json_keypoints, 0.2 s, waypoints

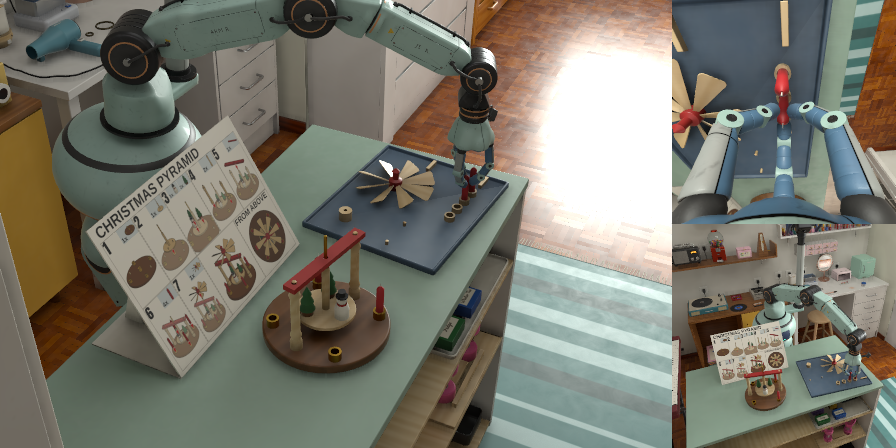R 624 238 69, -1 0 -100, 79 -61 0, 10, tips 0 -14 146, 11 6 146, -11 7 146. Base. Camera 1097 -1313 1114, -36 72 -59, 89 45 0
{"arm": {"points": [624.2, 238.8, 189.3, 611.6, 247.5, 69.3, 635.6, 229.1, 69.3], "thumb": [0.0, -14.0, 146.1], "index": [10.7, 6.3, 145.8], "middle": [-11.1, 6.6, 145.7]}, "base": [0.0, 0.0, 0.000]}

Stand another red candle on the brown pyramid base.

{"arm": {"points": [624.3, 238.8, 189.5, 615.7, 244.4, 69.5, 631.5, 232.2, 69.5], "thumb": [0.0, -3.3, 141.3], "index": [-1.9, -1.6, 138.9], "middle": [1.6, -1.3, 138.8]}, "base": [0.0, -0.2, 0.000]}
